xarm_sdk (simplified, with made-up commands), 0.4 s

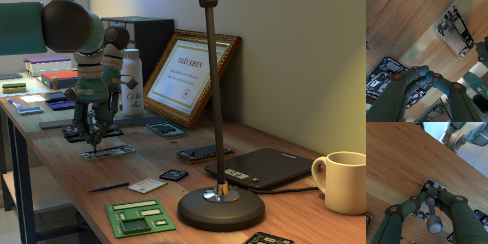R 501 -90 58, 0 0 -100, -58 82 0, 4, tips 0 -10 145, 12 9 146, -12 13 146. L 562 49 56, -29 -12 -95, -70 -65 29, 0, tips 0 6 145, 12 -4 146, -12 -3 146. Base. Camera 172 -1256 391, 43 87 -25, 90 -45 -2
right.set_servo_cartesian([500.7, -90.3, 57.6, -179.9, 0.0, -144.9])
right.set_gripper_position(24)
right.move_thumb(0.0, -9.6, 145.1)
right.move_index(11.5, 9.0, 145.9)
right.move_middle(-11.5, 13.1, 145.6)
left.set_servo_cartesian([562.0, 48.7, 56.4, 163.1, 6.1, -48.7])
left.set_gripper_position(0)
left.move_thumb(0.0, 5.7, 145.1)
left.move_index(11.5, -3.9, 146.2)
left.move_middle(-11.5, -3.2, 146.3)
base.move(0.0, 0.0, 0.0)

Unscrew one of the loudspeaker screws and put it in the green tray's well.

right.set_servo_cartesian([500.7, -90.4, 55.6, -179.9, -0.1, -144.9])
right.set_gripper_position(0)
right.move_thumb(0.0, 11.0, 134.5)
right.move_index(11.5, -1.0, 141.8)
right.move_middle(-11.5, -8.9, 134.6)
left.set_servo_cartesian([562.2, 48.6, 56.1, 163.1, 6.1, -48.7])
left.move_thumb(0.0, 3.9, 144.4)
left.move_index(11.5, -2.4, 145.4)
left.move_middle(-11.5, -1.6, 145.9)
base.move(0.2, 0.0, 0.0)
